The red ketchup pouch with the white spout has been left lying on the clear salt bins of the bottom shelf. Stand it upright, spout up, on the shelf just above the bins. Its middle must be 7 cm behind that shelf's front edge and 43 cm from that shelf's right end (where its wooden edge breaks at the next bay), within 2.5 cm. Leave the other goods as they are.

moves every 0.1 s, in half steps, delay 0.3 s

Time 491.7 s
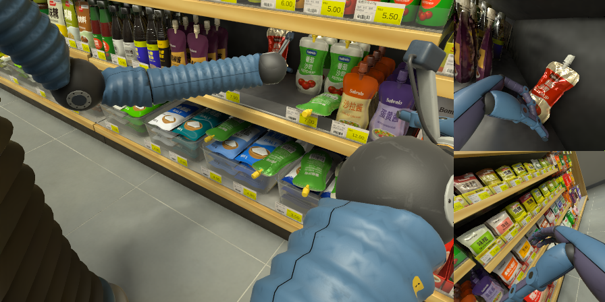C535 R575551336532526591594500467116t515473639i523611642m506611642r489611637e452567210 L543601516558542570577500436013t510503642i516474622m505478621r490437636e417572420

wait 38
L496496494499500497500
L491494487497500497500
L487494481498500495500
L484494482496502494500
L480498491494502493500
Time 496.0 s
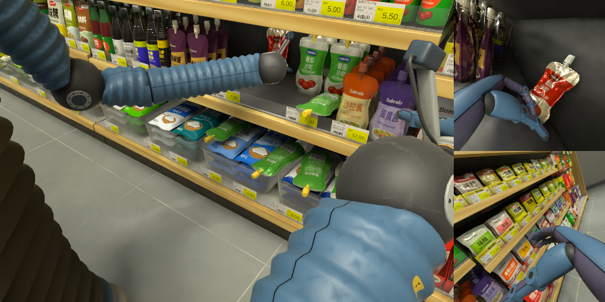C535 R575551336532526591594500467116t515473639i523611642m506611642r489611637e452567210 L542601515558543569577499436013t510503642i516474622m505478621r490436636e416573419

L479498502493500490500
L484502510494500493500
L492500514496500494500
L500496515
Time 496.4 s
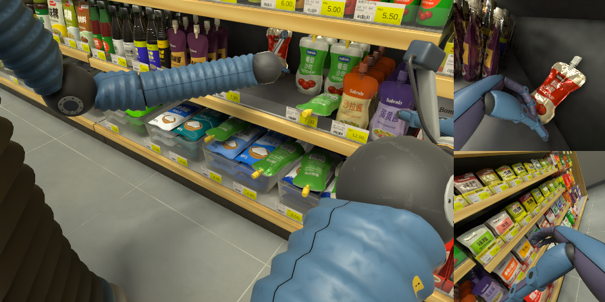C535 R575551336532526591594500467116t515473639i523611642m506611642r489611637e452567210 L538601513561542567576492436013t510503642i516474622m505478621r490435637e411575417

L504496515e511492514
L507494514e512492517
L505494513
L506496511
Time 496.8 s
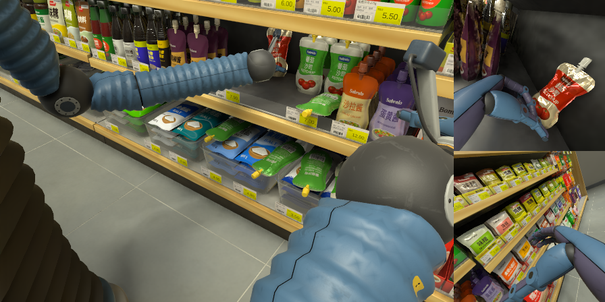C535 R575551336532526591594500467116t515473639i523611642m506611642r489611637e452567210 L538602516562542566576489436013t510503642i516474622m505478621r490436637e411575418

L506494511
L504494511
L504494511
L504494511
